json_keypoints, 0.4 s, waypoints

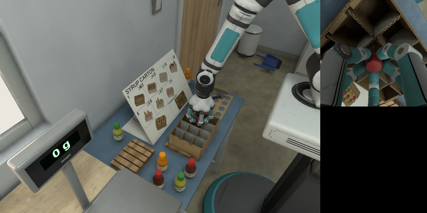R 427 94 109, 0 0 -100, 11 99 0, 26, tips 0 -21 146, 20 -6 146, 12 17 146, -12 17 145, -20 -6 145. Base. Camera 201 803 870, 38 -62 -69, -85 -53 1
{"arm": {"points": [427.0, 93.6, 229.1, 424.3, 70.8, 109.1, 429.1, 116.3, 109.1], "thumb": [0.0, -20.6, 145.8], "index": [19.8, -6.3, 145.8], "middle": [12.5, 17.4, 145.7], "ring": [-11.7, 16.9, 145.3], "little": [-19.6, -6.0, 145.1]}, "base": [0.0, 0.0, 0.000]}

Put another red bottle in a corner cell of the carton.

{"arm": {"points": [423.3, 100.6, 263.1, 420.6, 77.8, 143.1, 425.4, 123.1, 143.1], "thumb": [0.0, -20.9, 145.9], "index": [19.1, -6.1, 145.8], "middle": [12.1, 16.9, 145.7], "ring": [-12.0, 16.7, 145.3], "little": [-19.2, -6.0, 145.1]}, "base": [0.2, 0.0, 0.000]}
